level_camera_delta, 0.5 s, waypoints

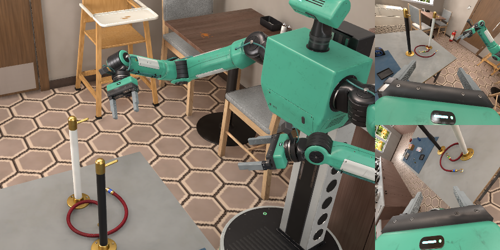R -169 984 1572, 19 58 -79, -85 51 17, 82. L 230 880 1209, -86 38 33, 33 -8 94, 110. Camera 1209, 3 55 84, 100 -6 0

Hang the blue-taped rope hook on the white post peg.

R485543454523527464489 L500500500500500500500
